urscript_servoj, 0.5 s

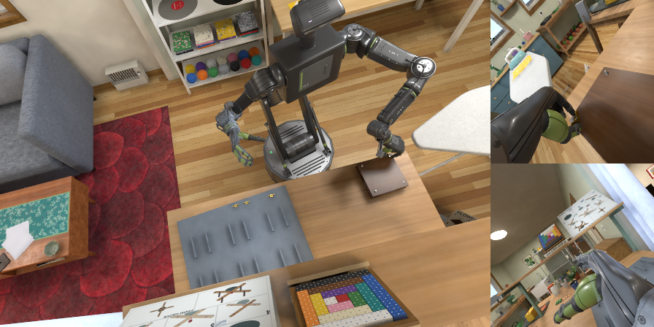R joints -24 26 72 142 86 -49 57, 317 -400 1210, 79 61 -8, 60 -73 32, 96, tips 15 -12 123, 21 106 124, 4 106 125, -13 107 122, -28 104 102. L joints 88 29 -105 99 55 -97 127, 512 165 911, 1 0 -100, -60 -80 0, 8, tips 15 -30 124, 15 -63 126, 7 -44 74, -10 -40 66, -22 -39 59. Torso joints 444. Base. Camera 813 -540 2226, -42 7 -91, 44 89 -14
servoj([-0.4186, 0.4578, 1.2567, 2.4853, 1.5047, -0.8509, 0.9925]) # right
rq_move(0) # right
set_thumb([0.015, -0.012, 0.123]) # right
set_index([0.021, 0.106, 0.124]) # right
set_middle([0.004, 0.106, 0.125]) # right
set_ring([-0.013, 0.107, 0.122]) # right
set_little([-0.028, 0.104, 0.102]) # right
servoj([1.5306, 0.4999, -1.8290, 1.7349, 0.9621, -1.6859, 2.2226]) # left
rq_move(233) # left
set_thumb([0.015, -0.030, 0.124]) # left
set_index([0.015, -0.063, 0.126]) # left
set_middle([0.007, -0.044, 0.074]) # left
set_ring([-0.010, -0.040, 0.066]) # left
set_little([-0.022, -0.039, 0.059]) # left
set_torso([0.444])
set_base([0.000, 0.000, 0.0000])

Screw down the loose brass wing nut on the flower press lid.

servoj([-0.4181, 0.4612, 1.2585, 2.4850, 1.5040, -0.8516, 0.9967]) # right
servoj([1.6443, 0.8095, -1.9889, 1.9210, 0.8237, -0.9097, 1.2784]) # left
rq_move(238) # left
set_thumb([0.015, -0.031, 0.124]) # left
set_index([0.015, -0.062, 0.125]) # left
set_middle([0.006, -0.044, 0.074]) # left
set_ring([-0.010, -0.040, 0.067]) # left
set_little([-0.021, -0.039, 0.059]) # left
set_torso([0.443])
set_base([0.000, 0.000, 0.0002])
